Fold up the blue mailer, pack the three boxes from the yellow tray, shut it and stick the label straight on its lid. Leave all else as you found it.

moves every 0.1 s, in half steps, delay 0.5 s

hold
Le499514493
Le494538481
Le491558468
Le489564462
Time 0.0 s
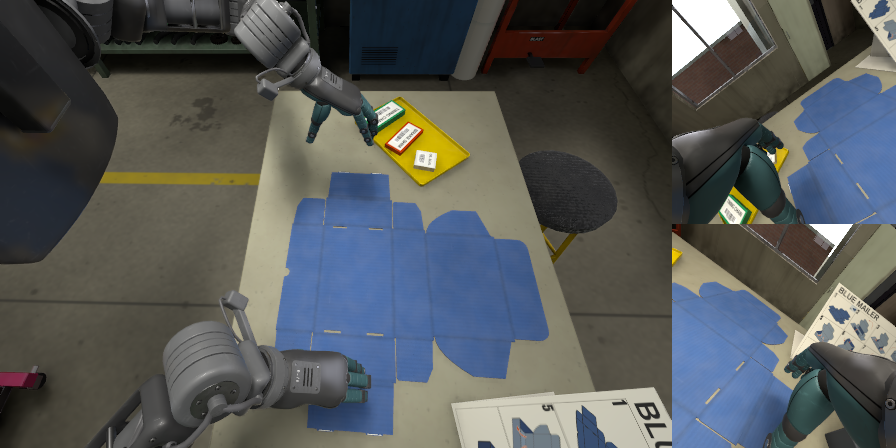C560 R499635259500600501600500497096t515488623i521606624m504606625r487607622e409609199 L505613361500600500400500503096t515512623i521394624m504394625r487393622e451596443

Le488562458
Le486560456
Le490542467
hold
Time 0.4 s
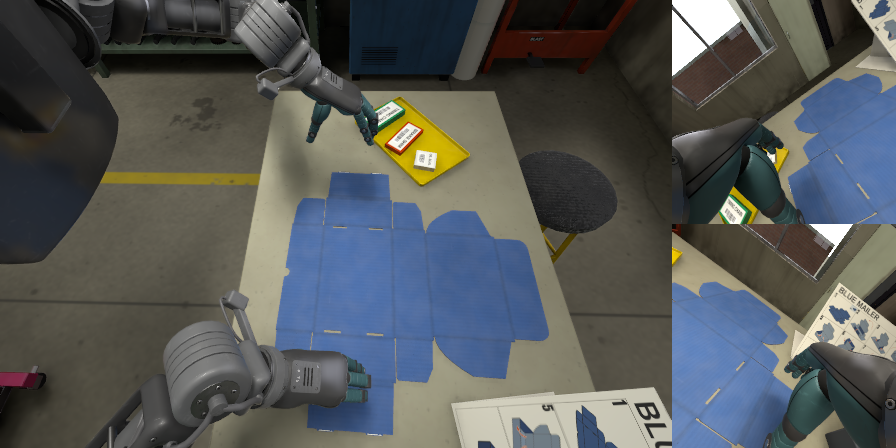C560 R499635259500600501600500497096t515488623i521606624m504606625r487607622e409609199 L505613361500600500400500503096t515512623i521394624m504394625r487393622e450602440

L500500500
hold
hold
hold
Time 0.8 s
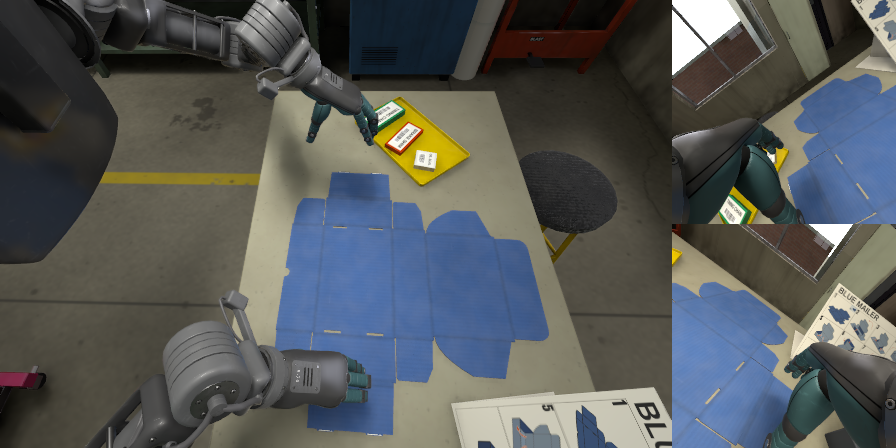C560 R499635259500600501600500497096t515488623i521606624m504606625r487607622e409609199 L505613361500600500400500503096t515512623i521394624m504394625r487393622e447613432

B499500497
B493500485
B485500467
B477500449
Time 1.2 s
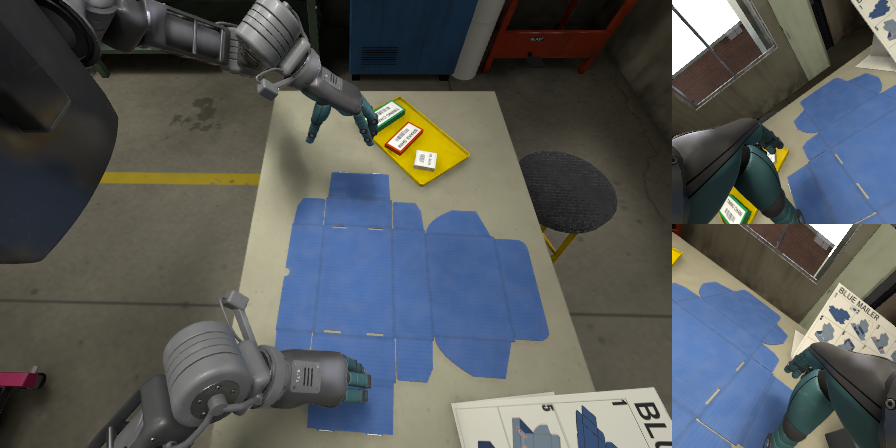C560 R499635259500600501600500497096t515488623i521606624m504606625r487607622e409609199 L505613361500600500400500503096t515512623i521394624m504394625r487393622e447614432

B473499439
B472498438
B476497446
B483497462
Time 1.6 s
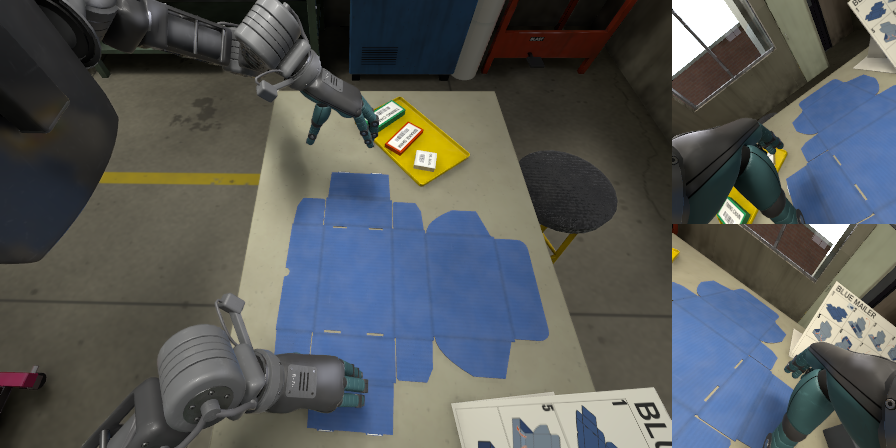C560 R497635256500600501600500495096t515488623i521606624m504606625r487607622e406609199 L505613358500600500400500506096t515512623i521394624m504394625r487393622e448613431

B493498482
hold
hold
hold
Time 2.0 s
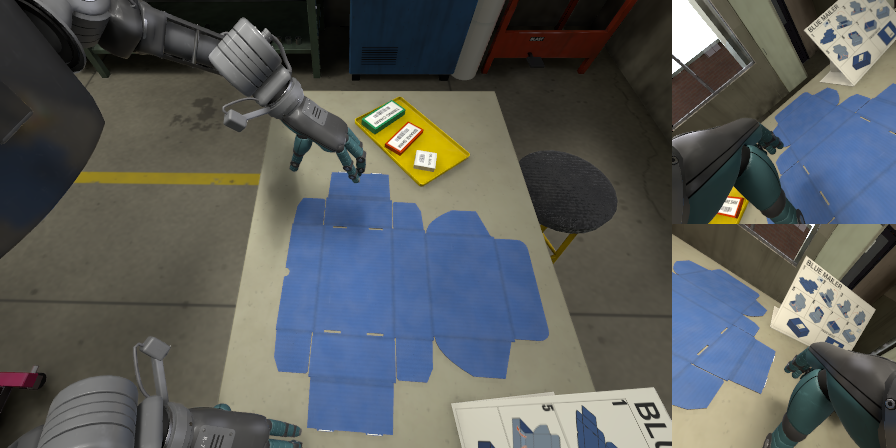C560 R472635239500600501598500479096t515488623i521606624m504606625r487607622e376608197 L497613338500600500402500522096t515512623i521394624m504394625r487393622e453613421

hold
hold
hold
hold
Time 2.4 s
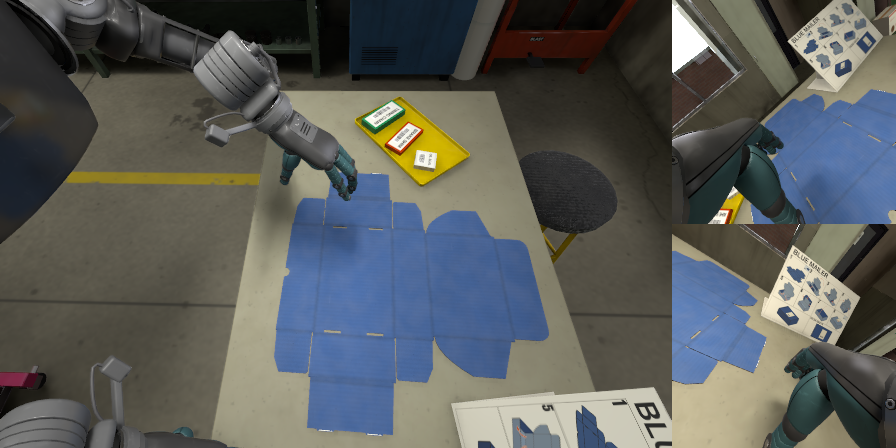C560 R465635234500600501596500474096t515488623i521606624m504606625r487607622e362608198 L495613332500600500404500526096t515512623i521394624m504394625r487393622e455613415

R503502503502492499500t500511501i500489501m500488500r500488500 L498504504499506498500t500489501i500511501m500512500r500512500
R505504509502482496500 L498510510496512498500
R509506516505468493500t500513501i500487501m500488500r500489500 L496520520493522495500t500487501i500513501m500512500r500512500
R513508521508458491500t500512500i500489500m500488500r500489500 L492526528492532494500t500488500i500511500m500512500r500512500
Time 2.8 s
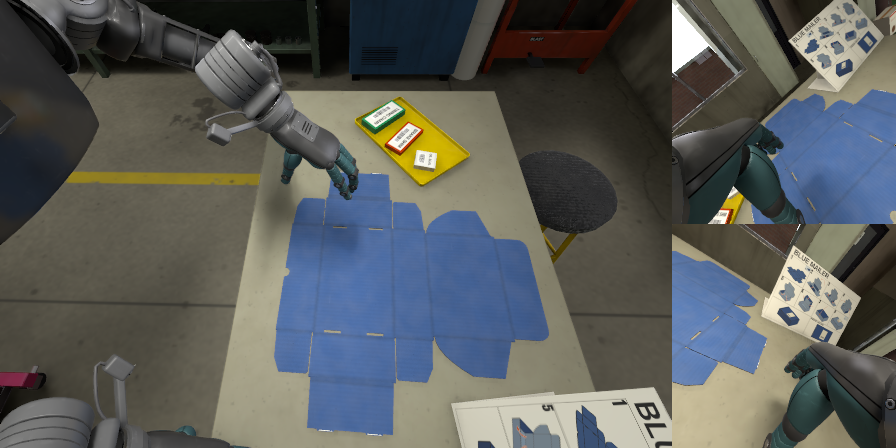C560 R465635235500600501597500474096t515488623i521606624m504606625r487607622e363609198 L495613332500600500404500526096t515512623i521394624m504394625r487393622e455613415

R517510523509448489500t500512500i500489500m500488500r500488500 L489532533491540492500t500488500i500511500m500512500r500512500
R516512525510444487500t500512500i500490500m500488500r500489500 L490534537488544492500t500488500i500510500m500512500r500512500
R518512527510442487500t500511500i500489500m500488500r500488500 L491536539487546490500t500489500i500511500m500512500r500512500
R519512526510444487500t500510500i500488500m500488500r500488500 L491536539487548490500t500490500i500512500m500512500r500512500
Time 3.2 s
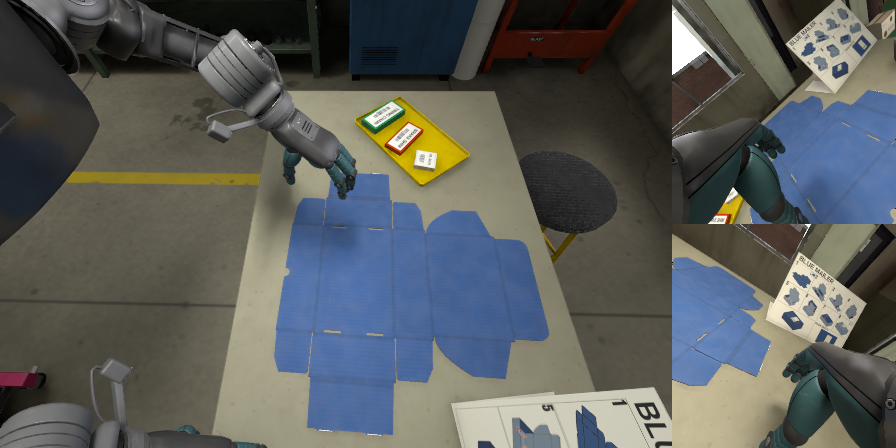C560 R466635236502600502599498485080t515499624i521594626m504595625r488595622e362607197 L495615334501600498406502534080t515501624i521406626m504405625r488405622e451614420

R521510524510444487500t500509500i500489500m500490500r500489500 L491536536487548490500t500491500i500511500m500510500r500510500
R521510524510444487500t500508500i500494500m500495500r500495500 L494536536487548490500t500492500i500506500m500505500r500505500
R521510524510442487500t500503500i500497500m500497500r500497500 L493536538487546490500t500497500i500503500m500503500r500503500
R521512524510442487500t500499500m500499500 L493536538487546490500t500501500m500501500
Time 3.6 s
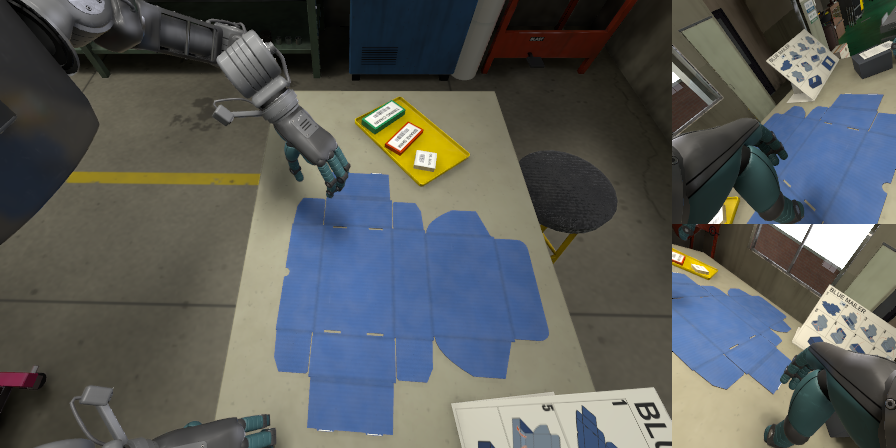C560 R469637241508599509598491517055t515512624i521582626m504582625r488583622e360605195 L493621340505599490418509556055t515488625i521418626m504418625r488418622e442612434

R521512524510442487500t500504499i500496499m500497499 L493536538487546490500t500496499i500504499m500503499
R521512524508442488500t500502500i500499500m500499500 L496536538487546490500t500498500i500501500m500501500
R521510524508442488500 L496536538488546492500
R521512524510444487500i500502500 L494538536488548492500m500499500
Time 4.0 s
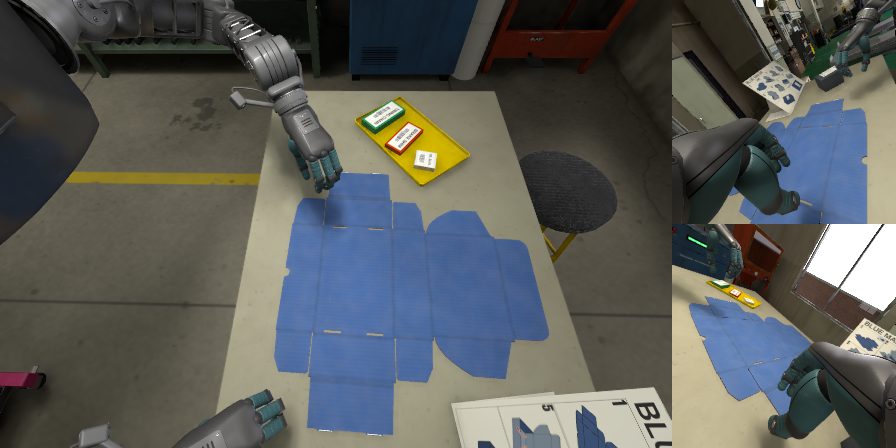C560 R474640247511597520580479556032t515523625i521570626m504570625r488571622e365606196 L491629348506597479444521580032t515477625i521430626m504430625r488429622e426599453

R521514524510444487500i500501500 L493542535489546491500i500499500
R521518524508446488500 L492548531491540492500
R517534523505454490500 L494556521495532494500
R513550518499466493500 L498560513499522496500
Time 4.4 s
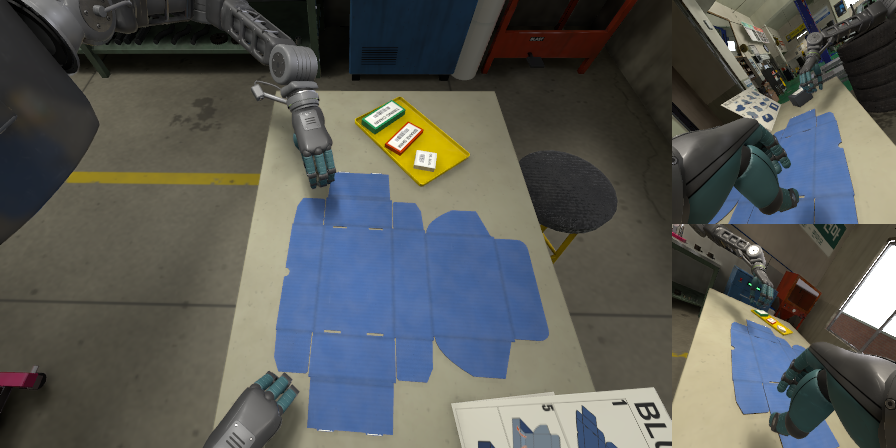C560 R477642252510595530554470579029t515525624i521568625m504569625r488570622e373612200 L490636355504595469469530590028t515475624i521432625m504431625r488430622e423593457

R506556510497482497500 L497554505500512497500
R502548506496492498500 L497542503503504500500
R501530502 L500524500
R500512500
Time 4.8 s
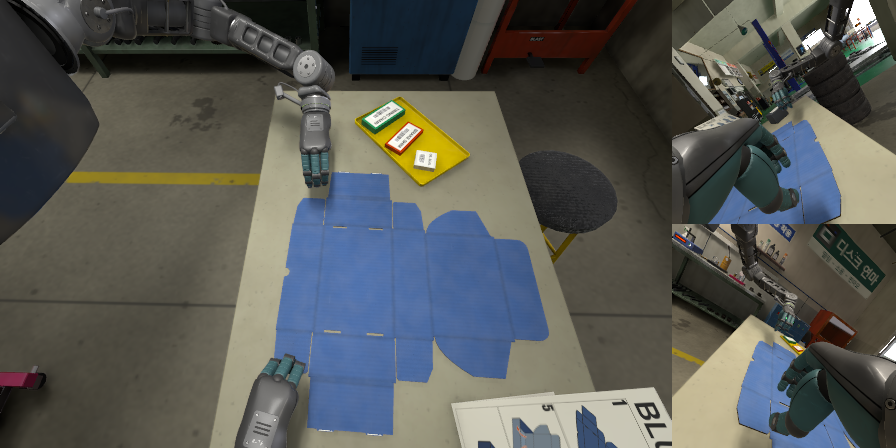C560 R481645257505592539518461590030t515524625i521569626m504569625r488570622e388616207 L489644361499592462498538592030t515476625i521431626m504431625r488430622e420601454

L502500499502500499500
hold
hold
R502510509 L499512498
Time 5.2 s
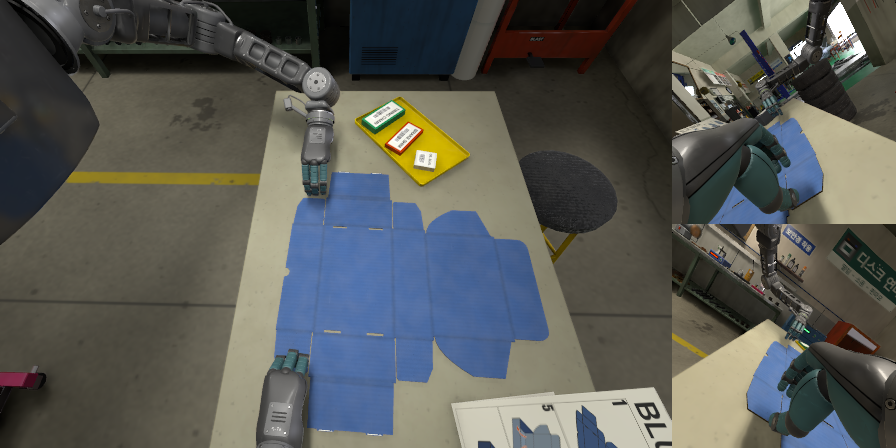C560 R482655260503593538506462592030t515524625i521569626m504569625r488570622e395619213 L488655362497593462506538592030t515476625i521431626m504431625r488430622e420608450

R504520517 L500524494
R503530519 L499534493
R500532513 L500530494
R500522506 L499520496
